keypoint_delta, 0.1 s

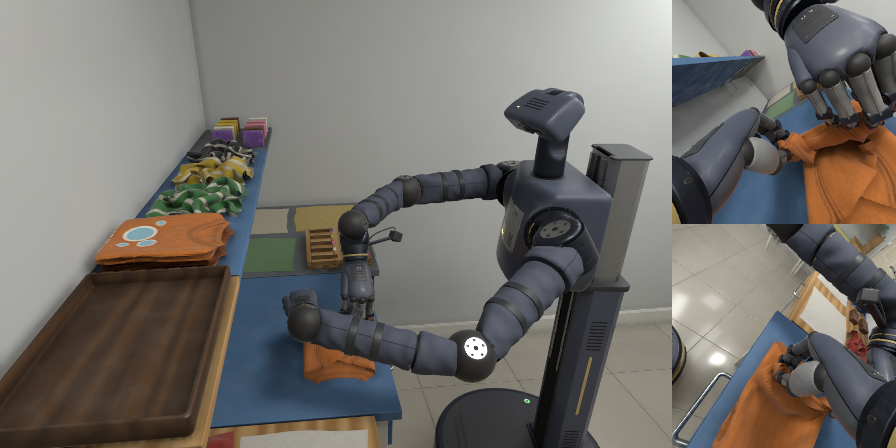R 51 659 929, -1 99 11, 8 11 -99, 0, tips 17 43 123, 22 58 126, 4 56 126, -13 51 121, -28 53 109. L -80 658 918, -4 89 46, 16 46 -87, 1, tips 18 -42 122, 24 -59 126, 4 -58 126, -13 -51 121, -28 -52 110. Base. Camera 1556, -1 41 91, 100 2 0

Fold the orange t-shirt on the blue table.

R499510486501502496502501487t502527486i497482492m500490496r500500500l500499500 L501513477498495511499498503t501475487i496519492m500510495r500500500l500500500
